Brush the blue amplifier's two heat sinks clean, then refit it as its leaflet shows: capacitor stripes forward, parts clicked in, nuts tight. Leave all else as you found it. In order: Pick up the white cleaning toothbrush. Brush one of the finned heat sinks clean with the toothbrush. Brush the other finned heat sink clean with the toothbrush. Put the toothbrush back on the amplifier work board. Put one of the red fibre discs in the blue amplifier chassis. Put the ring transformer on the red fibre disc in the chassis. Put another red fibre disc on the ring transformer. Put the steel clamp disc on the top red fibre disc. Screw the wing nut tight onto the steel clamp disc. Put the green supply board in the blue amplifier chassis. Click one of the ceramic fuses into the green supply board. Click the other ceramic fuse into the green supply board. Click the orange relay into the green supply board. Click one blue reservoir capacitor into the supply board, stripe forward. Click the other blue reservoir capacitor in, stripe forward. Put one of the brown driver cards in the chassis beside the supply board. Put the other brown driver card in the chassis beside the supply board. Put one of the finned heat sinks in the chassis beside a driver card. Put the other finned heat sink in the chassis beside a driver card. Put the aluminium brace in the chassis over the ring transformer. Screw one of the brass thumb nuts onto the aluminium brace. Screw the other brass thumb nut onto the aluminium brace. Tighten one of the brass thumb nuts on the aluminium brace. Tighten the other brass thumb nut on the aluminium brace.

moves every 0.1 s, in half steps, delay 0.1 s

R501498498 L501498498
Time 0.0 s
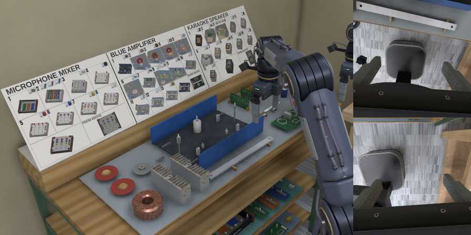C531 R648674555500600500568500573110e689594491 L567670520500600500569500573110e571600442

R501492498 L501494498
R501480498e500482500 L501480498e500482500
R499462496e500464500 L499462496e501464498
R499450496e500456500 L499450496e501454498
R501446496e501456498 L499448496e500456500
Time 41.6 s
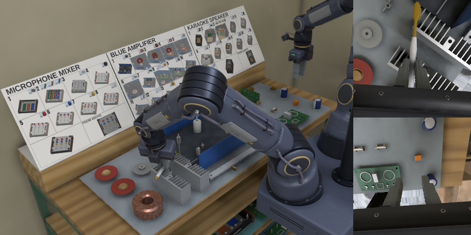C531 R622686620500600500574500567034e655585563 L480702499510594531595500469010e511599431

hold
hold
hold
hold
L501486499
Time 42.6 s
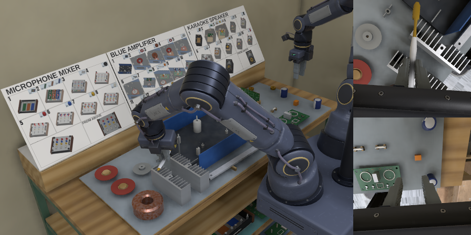C531 R622686620500600500574500567034e655585563 L482696501515595529596493473010e513597434

R455492478483504522500 L547458585486472453500
R435488468476506530500 L550462588491470454500
R413482459469508537500 L550464594495470452500
R400478453467508540500 L549464595498472452500
R394476450468508541500 L546464595500472452500
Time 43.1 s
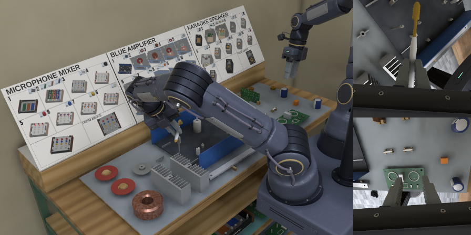C531 R608683614479596483574527561034e655587566 L494684525548584526586450503010e503604448

R393476451470508543500 L546466595505470453500e466546534
R393476451470510543500 L544466597509470454500
R393474451471510541500 L543466598512470454500
R394472453471508541500 L543466598515470454500
R393472454471508544500e499536543 L540466599519470455500
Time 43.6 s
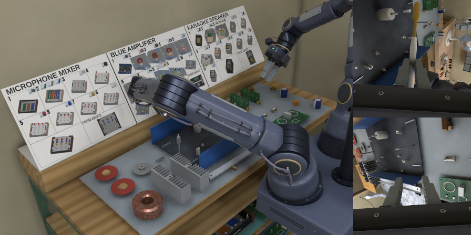C531 R582678602448577463563564544034e654592573 L505676549569559542557420518010e495615458

R393472454473510545500e500544548 L539468597523468456500
R394470456474510544500 L536468595525468458500
R397468456473508545500 L530470583526470462500
R399470457474510547500 L523476570527472468500
R413474465477510544500 L515484546520478478500
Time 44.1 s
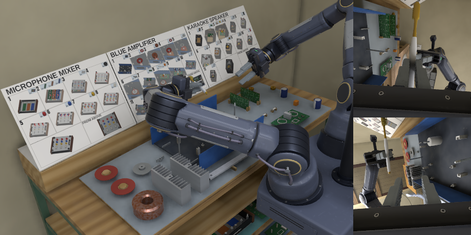C531 R551670589420535452530594518034e653603585 L516667577569516570513401510010e488631463

R429476468479508538500 L510490525512486487500
R451482477483506531500 L505494510507492495500
R471488487490504520500
R490494493496502510500
R497496497 L501498499500500500500
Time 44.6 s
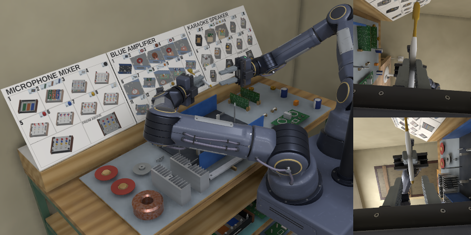C531 R534665583411501454501600500034e650619596 L518664584562500579500400500010e486640463

hold
L501500499
R500500497
R493500493
R482500487
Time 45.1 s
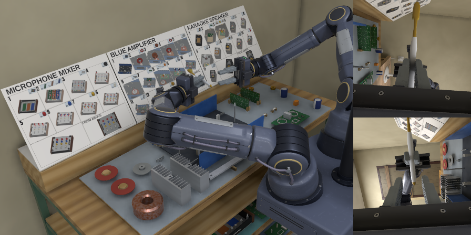C531 R534664583411500454500600500034e650620596 L518665584562500579500400500010e486640463

R465498479
R453498474
R453498474
R462498479
R474498484
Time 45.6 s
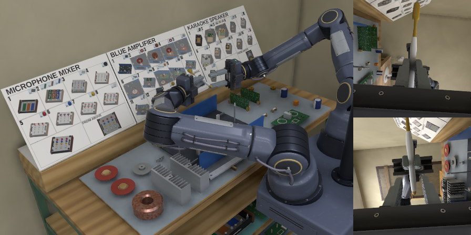C531 R524664577411500454500600500034e643623598 L518665584562500579500400500010e486640463

R487498491 L503498497
R494498495
hold
L501498499
R503500500500500500466
hold
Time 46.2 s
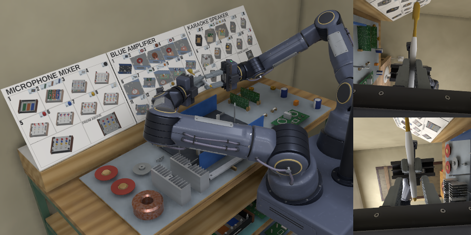C531 R520664576411500454500600500034e640624599 L518665584562500579500400500010e486640463

hold
R503498497
hold
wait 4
L501500499500500500524
hold
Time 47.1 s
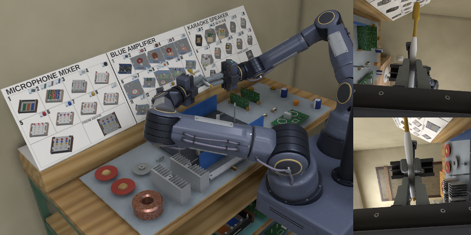C531 R521665576411500454500600500010e640624599 L518664584562500579500400500010e486640463

hold
L501498499
hold
hold
hold
hold
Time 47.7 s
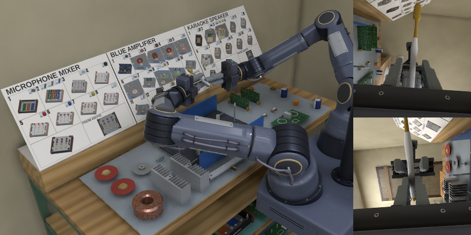C531 R521664576411500454500600500010e640624599 L518665584562500579500400500034e486640463

L497498492
L489498482
L479500467499500501500
L469502451496500504500
R507504501503496494500 L460506431489502512500
R516510503508488485500 L455512413481504518500
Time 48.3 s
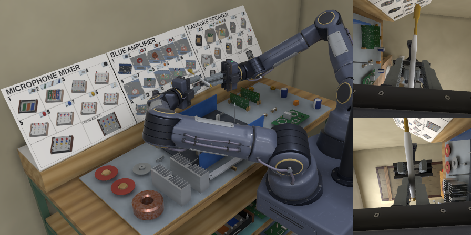C531 R521665576411500454500600500010e640624599 L513665578562502579501400502034e486638458

R530518508516476477500 L449520395470504527500
R545528513525466466500 L450528382461506537500
R559536524532460459500 L451532378455506543500
R571544532539456454500 L451534372450506546500
R580548537545454457500 L448536367449506548500
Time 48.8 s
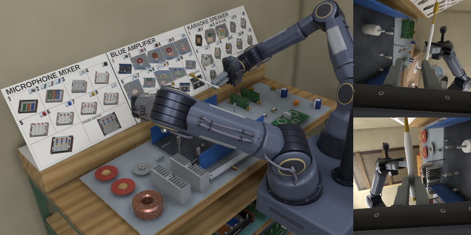C531 R529671580427529438521596519010e634612592 L500671551558540571528408529034e495614444

R583548540548454462500 L448534367449508548500e562428486
R584548544549454466500 L444532363447508549500e560438490
R583548545552454469500 L442530361446508551500e559446494
R583548548554454473500 L445528364447508549500
R580544551556454480500 L447524371450506546500
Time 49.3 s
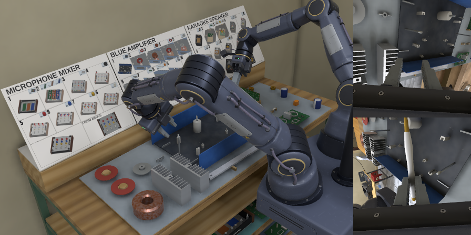C531 R548682590466571438533571562010e626606586 L487680519537583542560445558034e513595440

R581544554557452484500 L452520386455506540500
R576544553556454489500 L462514411466504531500
R574544556559454494500 L473508438476504524500
R574542556555454499500 L485504460484504515500
R578544554541450502500 L493500481492502509500
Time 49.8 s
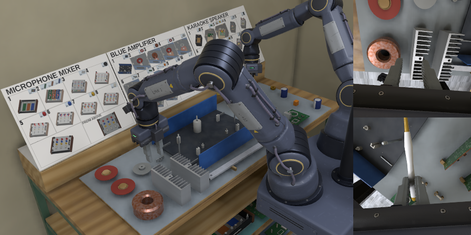C531 R570696605499598480503520598010e627598579 L474685489504600504574495567034e522588439

R578546551521448503500 L500500494497500503500
R582550553509444502500
R580550548504444501500
R574550543501446501500
R564548536500450500500 L501498499
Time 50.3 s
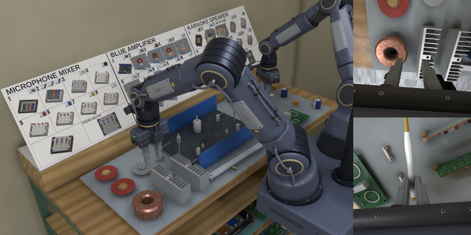C531 R589707619500600500461500592010e637599581 L474686487500600500575500567034e523588440

R545548525500464500500
R523544513500478500500
R509534505
R503526500
R501516499
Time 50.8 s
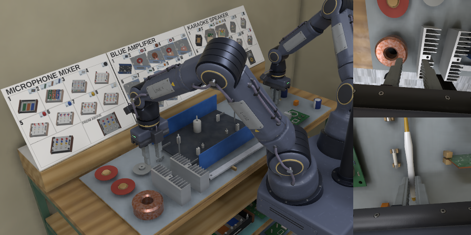C531 R601720626500600500433500574010e641606588 L474686487500600500575500567034e523588440

R501506499
hold
hold
R501500499500500500518
hold
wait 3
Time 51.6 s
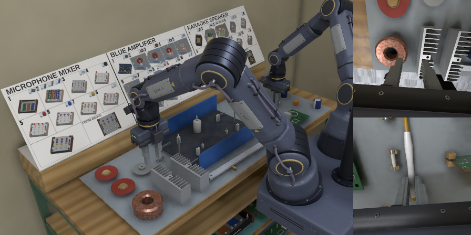C531 R601723626500600500433500574010e641607589 L474686487500600500575500567034e523588440

hold
hold
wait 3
R501484499 L490506502500500500540
R503470497501502501500 L476514508500500500540
R502458489501516501500 L454530515500500500540
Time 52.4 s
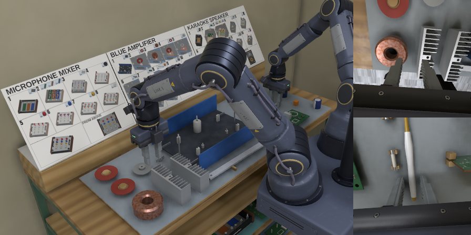C531 R601723626500600500433500574028e641607589 L473686487500600500575500567034e522588440

R505456477500534500503 L435544522500500500540
R506458457500560500500 L415560528500500500540
R510464441500580500500 L410568531500500503540
R512468427500592500500 L417570530
R515474424500594500500 L435562522
